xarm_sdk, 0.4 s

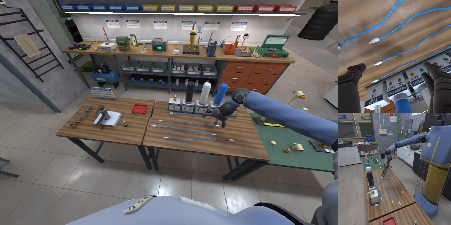R 733 -342 135, 40 -3 -92, 53 82 21, 148, tips 0 -86 177, 15 84 179, -15 84 179. Base. Camera 136 -5 858, 68 3 -74, 4 -100 0
arm.set_servo_cartesian([732.6, -341.5, 135.2, 167.2, 20.2, 142.7])
arm.set_gripper_position(823)
arm.move_thumb(0.0, -86.0, 177.2)
arm.move_index(15.2, 84.0, 178.8)
arm.move_middle(-15.2, 84.0, 178.8)
base.move(0.0, 0.0, 0.0)

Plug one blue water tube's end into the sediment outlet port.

arm.set_servo_cartesian([735.1, -346.8, 127.9, 166.9, 18.0, 139.1])
arm.set_gripper_position(652)
arm.move_thumb(0.0, -72.3, 176.7)
arm.move_index(15.2, 65.1, 178.2)
arm.move_middle(-15.2, 65.1, 178.2)
